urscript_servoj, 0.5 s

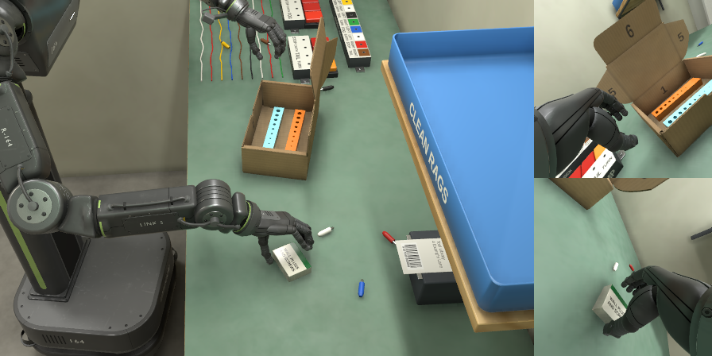R joints 28 44 -28 80 49 -41 -25, 624 -348 893, 31 -20 -93, 83 53 17, 65, tips 12 1 105, 18 80 106, 3 78 105, -11 78 102, -22 71 93. L joints 28 48 -38 118 29 -52 40, 544 160 993, 30 -22 -93, -91 24 -35, 34, tips 13 -16 105, 18 -62 105, 4 -63 105, -11 -63 102, -23 -65 92. Torso joints 788. Base. Camera 652 -1052 1835, -6 69 -72, 100 9 0
servoj([0.4946, 0.7721, -0.4867, 1.4034, 0.8605, -0.7173, -0.4333]) # right
rq_move(49) # right
set_thumb([0.012, 0.001, 0.105]) # right
set_index([0.018, 0.080, 0.106]) # right
set_middle([0.003, 0.078, 0.105]) # right
set_ring([-0.011, 0.078, 0.102]) # right
set_little([-0.022, 0.071, 0.093]) # right
servoj([0.4885, 0.8423, -0.6606, 2.0606, 0.5140, -0.9132, 0.7006]) # left
rq_move(146) # left
set_thumb([0.013, -0.016, 0.105]) # left
set_index([0.018, -0.062, 0.105]) # left
set_middle([0.004, -0.063, 0.105]) # left
set_ring([-0.011, -0.063, 0.102]) # left
set_little([-0.023, -0.065, 0.092]) # left
set_torso([0.788])
set_base([0.000, 0.000, 0.0000])

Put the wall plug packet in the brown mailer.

servoj([0.5079, 0.7477, -0.4986, 1.3252, 0.8726, -0.6673, -0.4819]) # right
rq_move(92) # right
set_thumb([0.012, 0.007, 0.105]) # right
set_index([0.018, 0.072, 0.106]) # right
set_middle([0.003, 0.069, 0.105]) # right
set_ring([-0.011, 0.069, 0.102]) # right
set_little([-0.023, 0.072, 0.092]) # right
servoj([0.4879, 0.8429, -0.6605, 2.0614, 0.5133, -0.9132, 0.7006]) # left
rq_move(145) # left
set_thumb([0.013, -0.015, 0.105]) # left
set_little([-0.024, -0.065, 0.092]) # left
